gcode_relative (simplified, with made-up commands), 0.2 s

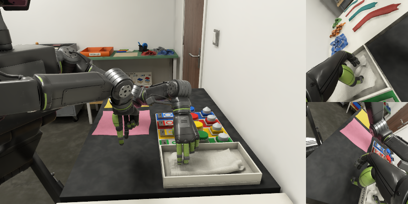R 401 111 115, 8 -13 -99, -48 86 -15, 32, tips 15 23 124, 24 70 125, 6 70 125, -10 41 66, -22 39 60. L 571 199 49, 1 4 -100, -57 82 3, 40, tips 15 -19 124, 24 -74 126, 6 -74 125, -10 -40 66, -21 -39 60. Base. Camera 804 -361 494, -48 79 -38, 86 51 -2

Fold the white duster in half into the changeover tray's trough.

T1 G91 G1 X0.0 Y0.0 Z0.0 A0.0 B0.0 C0.0 S32.7
T2 G91 G1 X2.2 Y-5.1 Z-0.1 A-0.6 B-0.3 C2.9 S28.5
T2 M100 (thumb) 0.0 -2.8 0.1
T2 M100 (index) 0.0 1.7 0.1
T2 M100 (middle) 0.0 1.0 0.0
